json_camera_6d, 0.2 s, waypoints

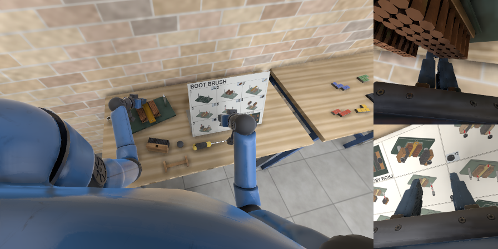R 192 -35 743, -4 -16 99, -100 4 -3, 48. L -267 -145 921, 29 -24 93, -95 -21 24, 9. Base. Head 17 59. Camera 769, 0 -51 -86
{"right": {"position": [0.192, -0.035, 0.743], "rotation": [0.039, 0.986, 0.161, -0.999, 0.044, -0.031], "gripper": 0.048}, "left": {"position": [-0.267, -0.145, 0.921], "rotation": [-0.138, 0.948, 0.286, -0.947, -0.210, 0.242], "gripper": 0.009}, "base": [0.000, 0.000, 0.000], "head": [0.292, 1.036]}

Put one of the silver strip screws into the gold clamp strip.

{"right": {"position": [0.193, -0.035, 0.743], "rotation": [0.039, 0.986, 0.161, -0.999, 0.044, -0.031], "gripper": 0.048}, "left": {"position": [-0.267, -0.145, 0.922], "rotation": [-0.141, 0.947, 0.288, -0.948, -0.213, 0.238], "gripper": 0.018}, "base": [0.000, 0.000, 0.000], "head": [0.292, 1.036]}
